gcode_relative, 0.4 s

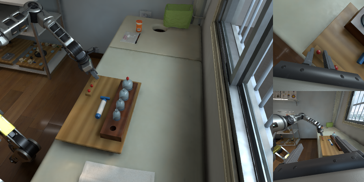R 423 -90 981, -17 98 -7, 95 18 25, 110. L 377 537 738, 31 30 -90, 70 -72 0, 30. Base. Camera 942 -212 1510, -28 66 -69, 90 43 5

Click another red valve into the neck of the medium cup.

T2 G91 G1 X0.0 Y0.0 Z0.5 A0.0 B0.0 C0.0 S0.2
